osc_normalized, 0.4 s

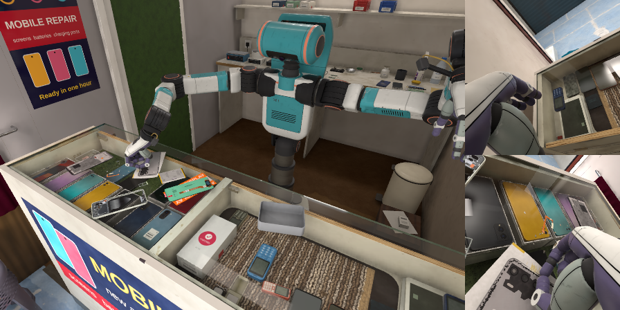R 602 -352 950, -5 6 -100, 61 -79 -7, 0, tips 17 41 103, 20 52 102, 7 33 78, -8 30 70, -17 31 63. L 420 520 1241, 0 0 -100, -94 -34 0, 93, tips 15 10 122, 21 -103 119, 4 -105 123, -13 -106 119, -28 -102 98. Camera 1127 380 1550, -72 -44 -54, -52 85 0

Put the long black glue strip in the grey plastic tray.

[0.060, 0.057, 0.026, 0.026, 0.017, 0.063, 0.99, -0.002, -0.024, 0.007, -0.007, 0.039, 0.019, -0.003, 0.010, 0.025, -0.001, 0.003, 0.047, -0.008, -0.001, 0.030, 0.000, 0.000, 0.000, 0.000, 0.000, 0.000, -1.00, 0.000, 0.000, 0.000, 0.000, 0.000, 0.000, 0.000, 0.000, 0.000, 0.000, 0.000, 0.000, 0.000, 0.000, 0.000]
